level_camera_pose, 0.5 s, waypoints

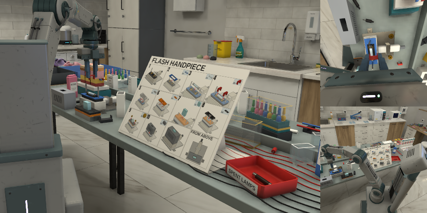R -300 234 1425, 0 100 0, 76 0 65, 25. Base. Camera 384, 1 25 97, 100 -2 0
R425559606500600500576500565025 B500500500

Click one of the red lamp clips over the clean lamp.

R422571606500600500576500565014
